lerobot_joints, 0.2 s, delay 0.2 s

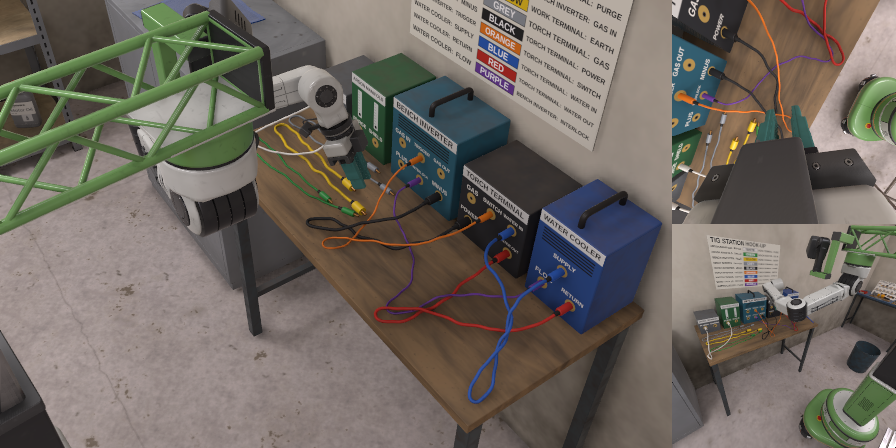R joints -84 71 90 103 -86 -78 43, 751 150 1049, 20 -32 -93, -86 -51 -1, 22. Torso joints 543. Base. Camera -56 -800 2085, 45 58 -68, 78 -63 -2
{"j1.pos": -84.5, "j2.pos": 71.3, "j3.pos": 89.5, "j4.pos": 102.9, "j5.pos": -86.3, "j6.pos": -77.5, "j7.pos": 42.8, "grip.pos": 24, "t1.pos": 543.3, "forward.pos": 0.0, "left.pos": 0.0, "turn_left.pos": 0.0}

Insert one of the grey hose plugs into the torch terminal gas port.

{"j1.pos": -88.0, "j2.pos": 65.7, "j3.pos": 99.1, "j4.pos": 97.9, "j5.pos": -86.0, "j6.pos": -77.9, "j7.pos": 74.1, "grip.pos": 24, "t1.pos": 542.9, "forward.pos": 0.0, "left.pos": 0.0, "turn_left.pos": 0.0}
